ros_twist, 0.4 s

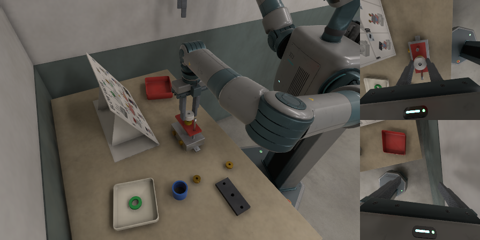R 522 -501 346, 0 0 -100, 0 -100 0, 128. L 574 64 136, 0 0 -100, -94 -34 0, 42. Base. Camera 705 638 694, -12 -70 -71, -99 15 2

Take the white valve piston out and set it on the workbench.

right_twist: {linear: {x: 0.000, y: 0.000, z: 0.000}, angular: {x: 0.00, y: 0.00, z: 0.00}}
right_gripper: {position: 0.128}
left_twist: {linear: {x: -0.043, y: 0.124, z: 0.134}, angular: {x: 0.00, y: 0.00, z: 0.00}}
left_gripper: {position: 0.036}
cmd_vel: {linear: {x: 0.000, y: 0.000}, angular: {z: 0.000}}
